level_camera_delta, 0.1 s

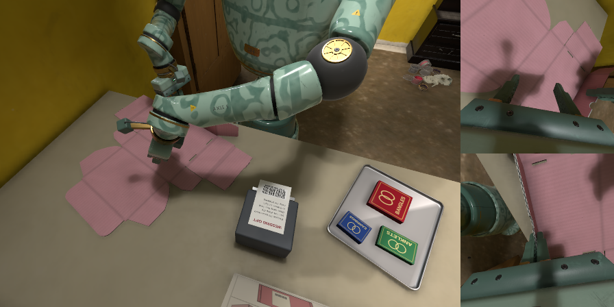R -178 496 562, 16 98 -13, -61 -1 -79, 2. L -208 468 369, -41 85 32, 18 -26 95, 70. Base. Camera 546, -3 81 59, 100 3 0

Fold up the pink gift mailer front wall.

R500501501500500499498 L516488469520470496500 B500500500
